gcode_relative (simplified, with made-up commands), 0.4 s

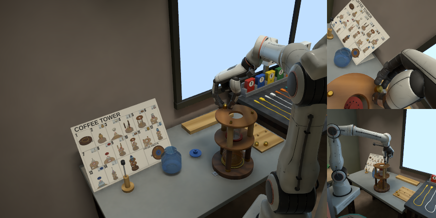R 446 -277 301, -1 0 -100, 99 17 0, 19, tips 22 46 177, 34 86 178, 9 87 178, -14 61 79, -32 59 72. Base. Camera -84 663 935, 59 -62 -52, -75 -66 -7

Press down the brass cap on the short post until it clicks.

G91 G1 X0.5 Y0.0 Z12.7 A0.0 B0.0 C0.0 S19.0
M100 (thumb) 0.0 0.4 -0.1
M100 (ring) 0.2 -2.1 3.1
M100 (little) 0.5 -1.0 2.0
